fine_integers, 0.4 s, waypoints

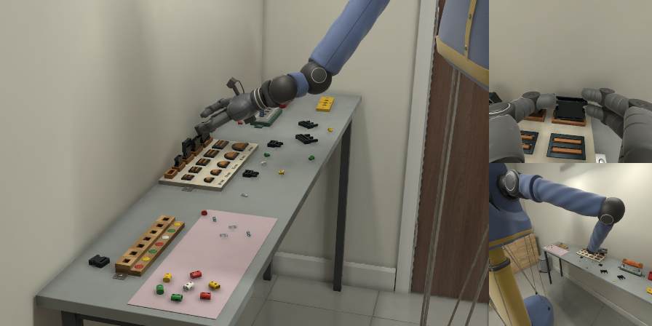R 633 -720 72, 83 -32 -46, -32 -94 8, 43, tips 0 -35 159, 15 26 158, -15 36 161. Base. Camera 647 1338 722, -6 -93 -35, -100 6 1
63332,-71988,7192,24700,-3466,14858,4300,0,-3474,15948,1517,2576,15835,-1517,3576,16097,0,0,0

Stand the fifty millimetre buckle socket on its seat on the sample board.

62137,-71914,6757,23276,-3691,17137,2800,0,-2815,15685,1517,2649,15858,-1517,2358,15624,9,-5,10
